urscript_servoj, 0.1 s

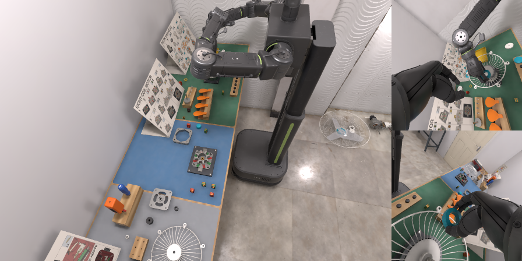R joints 48 57 -57 110 98 -70 -55, 422 -166 236, 0 1 -100, -11 99 1, 39, tips 13 13 105, 20 65 106, 5 65 105, -8 34 48, -18 35 43. L joints 101 25 -85 121 74 -67 44, 411 -61 426, 9 2 -100, -55 83 -3, 8, tips 12 -25 104, 13 -55 105, 5 -37 62, -9 -34 55, -18 -33 50. Torso joints 861. Base. Camera 158 982 1127, 22 -53 -82, -96 -25 -9
servoj([0.8341, 0.9887, -0.9983, 1.9215, 1.7080, -1.2220, -0.9578]) # right
rq_move(131) # right
set_thumb([0.013, 0.013, 0.105]) # right
set_index([0.020, 0.065, 0.106]) # right
set_middle([0.005, 0.065, 0.105]) # right
set_ring([-0.008, 0.034, 0.048]) # right
set_little([-0.018, 0.035, 0.043]) # right
servoj([1.7564, 0.4441, -1.4790, 2.1143, 1.2875, -1.1707, 0.7616]) # left
rq_move(229) # left
set_thumb([0.012, -0.025, 0.104]) # left
set_index([0.013, -0.055, 0.105]) # left
set_middle([0.005, -0.037, 0.062]) # left
set_ring([-0.009, -0.034, 0.055]) # left
set_little([-0.018, -0.033, 0.050]) # left
set_torso([0.861])
set_base([0.000, 0.000, 0.0000])

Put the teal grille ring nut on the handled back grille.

servoj([0.9230, 1.0576, -1.0596, 1.7722, 1.8493, -1.2608, -1.1576]) # right
rq_move(177) # right
set_thumb([0.015, 0.032, 0.101]) # right
set_index([0.019, 0.055, 0.104]) # right
set_middle([0.005, 0.055, 0.103]) # right
set_ring([-0.008, 0.035, 0.048]) # right
set_little([-0.018, 0.034, 0.044]) # right
set_index([0.013, -0.054, 0.105]) # left
set_middle([0.005, -0.036, 0.061]) # left
